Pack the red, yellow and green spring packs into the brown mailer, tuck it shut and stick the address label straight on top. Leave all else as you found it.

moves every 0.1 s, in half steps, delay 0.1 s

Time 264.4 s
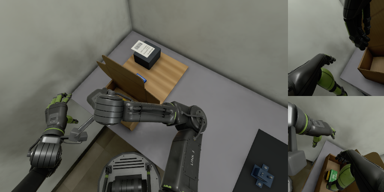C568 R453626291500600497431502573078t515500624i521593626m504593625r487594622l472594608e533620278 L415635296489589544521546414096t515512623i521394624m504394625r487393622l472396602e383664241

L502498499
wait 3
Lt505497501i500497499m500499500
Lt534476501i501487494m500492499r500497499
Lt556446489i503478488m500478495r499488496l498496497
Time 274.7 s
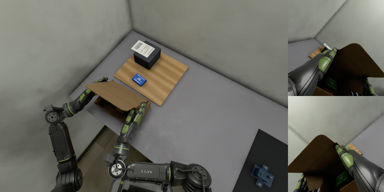C568 R466642293453510588587491548034t555602578i528646594m505655600r483646596l460623585e542651227 L446641308598508484483507402031t559398575i527357597m504346602r483355598l460378586e408670225

R503546480515482469500t499502498i499496505m500497504l499501499e534524466 L483546498538520500500t497501504l500499500
R507546483513482468500t499502498i499495506m500497504 L484544499537518501500l500500501
R507538487511486474500t499502497r500499502l499500500 L489540501532514501500t495499503l500500501
R507530492511490478500t498503497i499494507l500501499 L496534502527510499500t494499502
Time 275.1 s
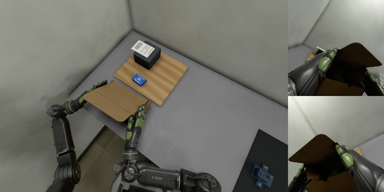C568 R467653287442515580572462559033t556602578i526646594m504655600r482643598l460624585e550656220 L441651307594515470467538414032t559399576i527357597m504346602r483355598l460377585e407667230

R503522496509492486500t498503496i500494507m500496504r500501499 L500524500517506498500t492498501
R501514497505496493500i501494507 L502514499508502498500t490497501l500499498
R501496497498500505500t497502498i501494507m501497503 L502496499496498500500t489497502
R502476499492504520500m501497503r500501499 L501478502479492502500t493498501
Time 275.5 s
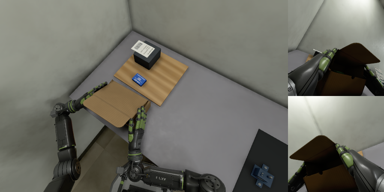C568 R468658286441516580565450557030t557604574i526644596m504653602r482644599l460624584e553655219 L439656307593517469465550421032t557398576i527357597m504346602r483355598l460377585e407665234

R504458503489512535500t497502499i501495505 L505462504464486501500l500499499
R506448506488520542500t500500501i501496504m500501500e459514499 L507450505456480498500t501500500
R512448505489522544500t501499501m500502498e455512501 L506448508456476498500t505500498
R516456505492522536500t502499501i500501499m500502498e462510500 L504456512462478497500l500498498
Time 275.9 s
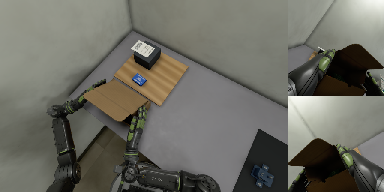C568 R469650288446509584578470554025t554605573i527639602m505652604r482645598l460624584e548658218 L440649309596510475473531409030t551396577i527357597m504346602r483355598l460377586e407668229

R513474502495514521500t501499501i500505495 L503474510478486496500
R504500500500500500500i500505494m500499500 L501502497504502500500t500499499
Rt501499500 Lt501500499
Rt500499500 Lt499500500
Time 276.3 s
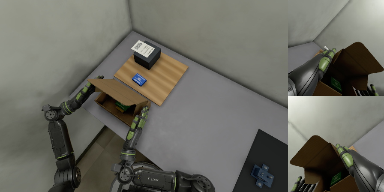C568 R470646288451505587585481549027t556604574i527642599m505651606r482645598l460624584e545659218 L440644311598506482481517403030t555396575i527357597m504346602r483355598l460376585e407669226

Rt499500500m500505494
Rt500501500 L504498498t501500500
R503498501i499501500 L504496498t501500500
R508486507492502497500 L499482494497498504500
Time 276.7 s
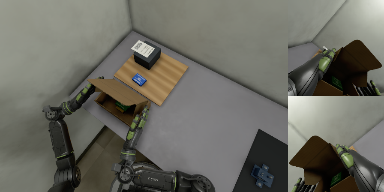C568 R470646288451504587585482549027t555604574i527643597m505650607r482645598l460624584e545659218 L440645310598506481480519404029t555396575i527357597m504346602r483355598l460376585e407669226

R516468517484504495500m500499500 L493466486494498506500
R525452530473502492500m500503496 L488448477490496507500t501500500
R531444538466498486500e514458540 L484436470485494510500
R533446541461490482500e524446546 L486434469480494513500t499500500
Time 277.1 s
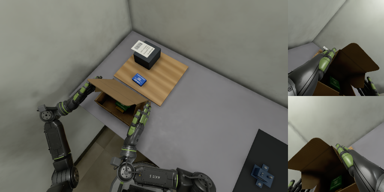C568 R473641293452516586585485550027t556604574i526644597m505648608r482645598l460624584e545656221 L439639308598509482481514403030t556396574i527357597m504346602r483355598l460376585e404669225

R531454542459484479500e527442542 L490438469473496514500t497499500
R528464540459480479500e527440538 L496442471472498515500
R523470540461476478500 L496444471471498518500t499499500
R516478539461472478500m500499500 L498448470467496520500t501500500
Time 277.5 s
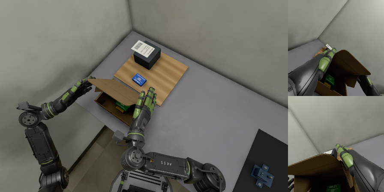C568 R479633301450543575579488560028t556604574i526644597m505650606r482645598l460624584e550644230 L436628302598515484484498401029t555396575i527357597m504346602r483355598l460376585e394665225

R507486539458468477500m500503496 L501450468465496519500
R497496538457464478500 L506450468463498520500t501500500
R486506537456460480500 L508448469461500521500t501501500
R471520536458458484500 L514450466459500521500t499500500
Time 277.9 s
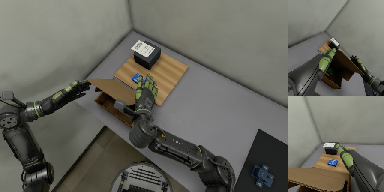C568 R481631309446571546562497578027t556604574i526644597m505649608r482645598l460624584e552631237 L436617296595524481489471405029t555396574i527357597m504346602r483355598l460376585e382654231

R459534533459460487500 L519450463458500520500t497499500e450414538
R443548525464462492500e441444529 L524448460460500519500t494498500e443400530
R433556519469468496500e438440524 L526450459461500516500t498499500e459404529
R441550513479478500500e443454516 L526456464470498511500t502501500e479428525
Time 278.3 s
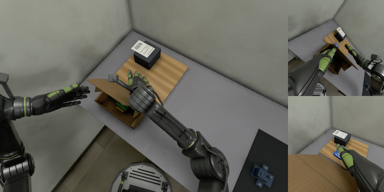C568 R474637315447585504537518591028t556604574i526644597m505650606r482645598l460624584e543619243 L439607289591531473495443418029t554396574i527357597m504346602r483355598l460376585e372636239

R455542505488488502500e453476509 L524468472480500506500e488448515
R470532495494494501500e473494501 L516480483490500503500
R483522484e493502499 Lt501500500
R485520476e508500498
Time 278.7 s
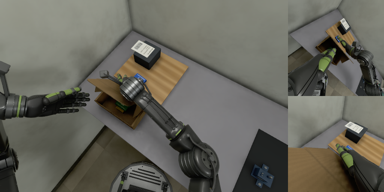C568 R461647317448584483523532592028t556604574i526644597m505650606r482645598l460624584e533613246 L444600282589532467501427431030t555396574i527357597m504346602r483355598l460376585e368624243

R484520474e511494499 L503498496
R489514479
Lt501500500
hold
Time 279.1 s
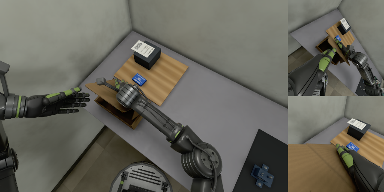C568 R458651313449584484523532592028t556604574i526644597m505650606r482645598l460624584e535612246 L444599282589532467501427432030t556396574i527357597m504346602r483355598l460376585e368624243

Lt499500500
Lt497499500
hold
Lt499499500
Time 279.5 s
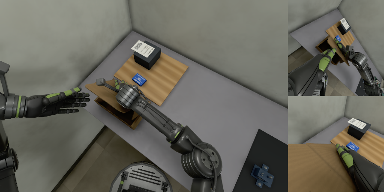C568 R458652312449584483523532592028t556604574i526644597m505650606r482645598l460624584e535613246 L444599282589532467500427431030t556396574i527357597m504346602r483355598l460376585e368624243

R504498498 L505496497t501500500
hold
Lt501500500
Lt501501500
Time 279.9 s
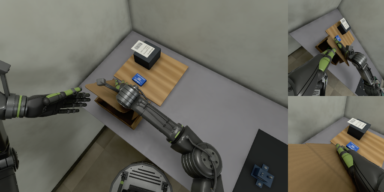C568 R458652312449584484523532592028t556604574i526644597m505650606r482645598l460624584e535613246 L445599282589532467500427432030t556396574i527357597m504346602r483355598l460376585e369624243

Lt499500500
L503508501t497499500
L506530508503502496500t494498500
L511542517t498499500
L520536525498502501500t502501500
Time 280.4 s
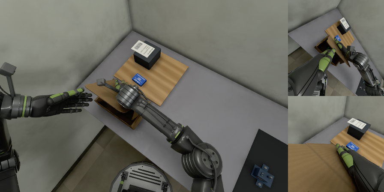C568 R458652312449584484523532592028t556604574i526644597m505650606r482645598l460624584e536613246 L445602283589531467499428431029t553395574i527357597m504346602r483355598l460376585e369626242

L524528528496500505500
L522526525
R503498496 L516526517504500498500
L509526509513500491500
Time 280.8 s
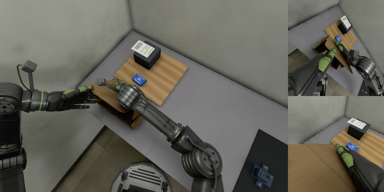C568 R459652312449584484523532592028t556604574i526644597m505650606r482645598l460624584e536613246 L449610289588531465500426432030t555396574i527357597m504346602r483355598l460376585e372629244

L504528500525498482500
L501530493535500472500
L496536488544500468500
L495544487547500464500e518600407
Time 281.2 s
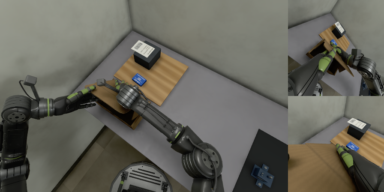C568 R458652312449584484523532592028t556604574i526644597m505650606r482645598l460624584e536613246 L450617290593524471489443418030t557397574i527357597m504346602r483355598l460376585e370638235

L495548487548500463500t499499500e544610404
L498550492550500462500t499499500
Rm500503495 L500550496550500462500t497499500i504500500
Rm500503495 L504548500547500464500i504499499
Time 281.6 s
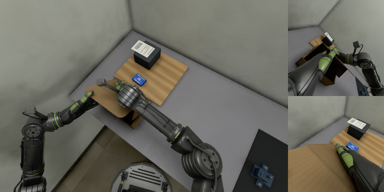C568 R459652312449584484523532592028t556604574i526644597m504651606r482645598l460624584e536613246 L449627288597509478480481404032t562398574i523357597m504346602r483355598l460376585e378659216

Rm500503495 L506542503540500468500t493497501i505499499
Rm500503495 L507530505532502474500t491496501i506499499
Rm500503494 L505514502516502487500i506499498
Rm500503494l500499501 L503490496490502507500i507499498
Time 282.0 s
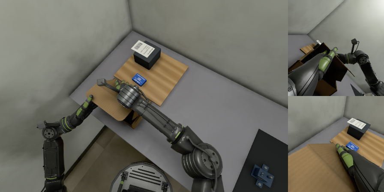C568 R459652312449584484523532592029t556604574i526644597m504652604r482645598l460625583e536613246 L449634289598495479480511403031t561398574i524357598m504346602r483355598l460376585e395671207

Rm501502495 L497470490467502524500t491497501
Rm501502495 L496454488454502533500t491497501
Rm500500499l500499501 L496450488449502536500t491497501i504500500
Rm500499501l501498502 L497454490449500536500t494498501
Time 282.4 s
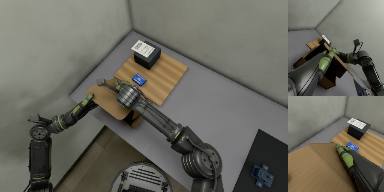C568 R459652312449584484523532592030t556604574i526644597m505654599r482645598l459625583e535613246 L448628288597508478479483404029t555396574i528356596m504346602r483355598l460376585e383664210

Rm500498503l501497503 L495462487458500531500t494498501
Rm500499502l501497503 L491472482475500518500t497499500i498500501
L483480473i496500500e486486494
Rl500501500 L475482461502500499500e493508470
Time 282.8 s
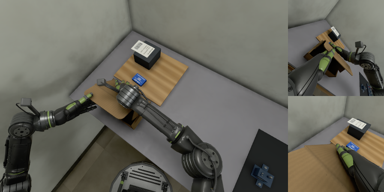C568 R459652312449584484523532592029t556604574i526644597m504653602r482645598l460622586e536613246 L447622286595519475485456411028t551395575i530356596m504346602r483355598l460376585e368648220

Rl500502499 L470484452506500494500t500501500i498500500
L467488447511500492500t502501500
L472492456511500492500t503501500
L485494476t504501500
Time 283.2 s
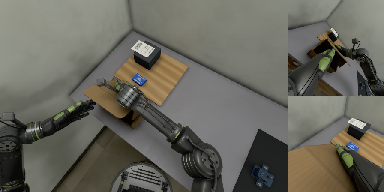C568 R459652312449584484523532592029t556604574i526644597m504653602r482645598l460623585e536613246 L440619275596517476484462409029t552395575i527356597m504346602r483355598l460376585e368651211

hold
L503498501502502499500
Lt501500500
hold
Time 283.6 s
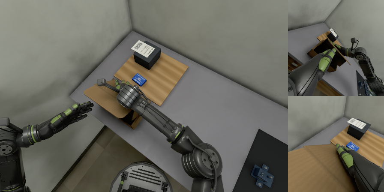C568 R459652312449584484523532592029t556604574i526644597m504653602r482645598l460623585e536613246 L438619274596516476483463408030t555396575i527356597m504346602r483355598l460376585e368653208

L493496490504498500500t501500500
L476496481513496500500t497499500
L458498468530494500500t498499500
L441498457546492501500t501500500
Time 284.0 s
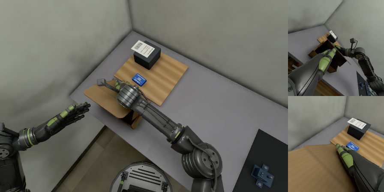C568 R459652312449584484523532592029t556604574i526644597m504653602r482645598l460623585e536613246 L435619272596517479485470406029t555396575i527356597m504346602r483355598l460376585e369655205

L435502453553492501500t501500500
L442504458558492503500t502501500
L455508467562494506500t499500500
L470512477563496508500
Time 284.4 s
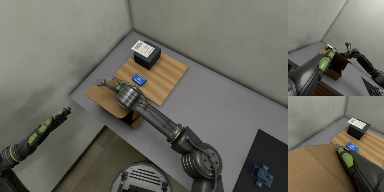C568 R459652312449584484523532592029t556604574i526644597m504653602r482645598l460623585e536613246 L422620263597525495492510401030t557397575i527356597m504346602r483355598l460376585e380665191

L481514485561498508500t501500500e573538497
L490516494561500508500t501500500
L501518502560500511500
L511520508562498515500e550518510
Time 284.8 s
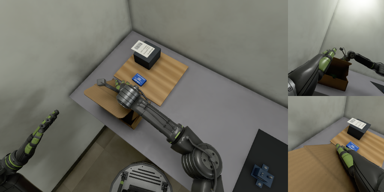C568 R459652312449584484523532592029t556604574i526644597m504653602r482645598l460623585e536613246 L418624262595531509492552415030t556396575i527356597m504346602r483355598l460376585e396673189

L519520515561496517500t501500500e526508493
L528522524559496518500e505500484
L537522532559496518500t499500500e495498487
L544524540558492519500t497499500e504502503
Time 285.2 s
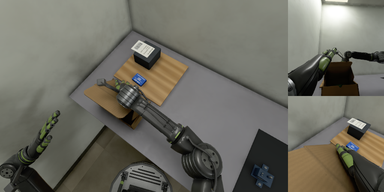C568 R459652312449584484523532592029t556604574i526644597m504653602r482645598l460623585e535613246 L422629267590535526485582445031t558397574i527356597m504346602r483355598l460376585e403675188

L551522550556488520500t496498500e509504513
L560520561556486520500t499499500e507502521
L566516569552484522500e508502532
L568512577547480520500e517504541
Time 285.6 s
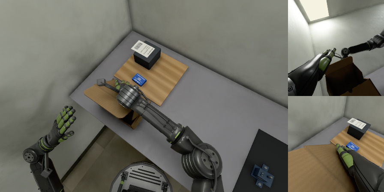C568 R459652312449584484523532592029t556604574i526644597m504653602r482645598l460623585e535613246 L433634280582533548474594479030t555396574i527356597m504346602r483355598l460376585e404676190

L562506574540480515500t497499500e514502540
L549502558528482510500t496499500e510500531
L532504540517488507500t498499500e507500521
L519510524t502501500e498498513
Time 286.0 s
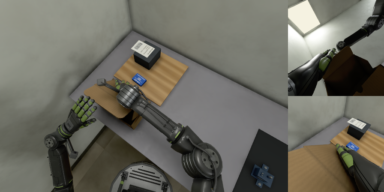C568 R459652312449584484523532592029t556604574i526644597m504653602r482645598l460623585e535613246 L445636296571527565466594499029t553395574i527356597m504346602r483355598l460376585e406676199

L513516516t503501500e492498506
L510516511e498500505
L508518507e505502502
L504526498l500501501
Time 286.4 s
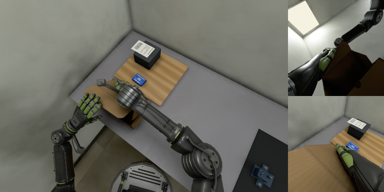C568 R459652312449584484523532592029t556604574i526644597m504653602r482645598l460623585e535613246 L447639299570526566465594500030t555396574i527356597m504346602r483355598l460376585e406676201

Rl500498502 L500532496l500501501
L500534496
Rl500498501 L503536496e492498489
Rl500500499 L504538500i501500500l500502502e484496491
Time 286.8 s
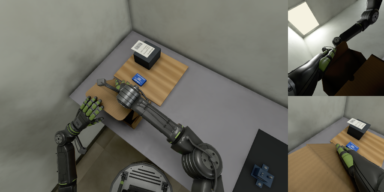C568 R459652312449584484523532592029t556604574i526644597m504653602r482645598l460623585e536613246 L446645299570525567465594501030t556396574i526356596m504346602r483355598l460376584e408677199

L506538503l500501500e494498497
Rl501499501 L509540509l500502501
Ri500497503l501499501 L513540511l500501500
Rl502498502 L516538514l501502501e501500511
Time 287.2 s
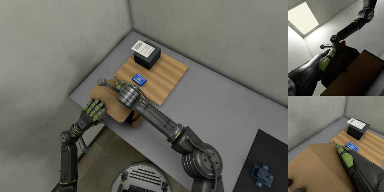C568 R459652312449584484523532592029t556604574i526644597m504653602r482645597l459625582e536613246 L447654300570525567466594501030t556396574i527356596m504346602r483355598l459377585e408676197

Ri501498501r501500500l502499502 L510530511493500504500i499501501l501501500e484496508
Ri501501498l502498503 L496516505483500511500l501499498e460490501
Ri501500499 L484506495475502520500l500498496e435484496
Ri500499500l501498503 L482500487467502524500l499498495
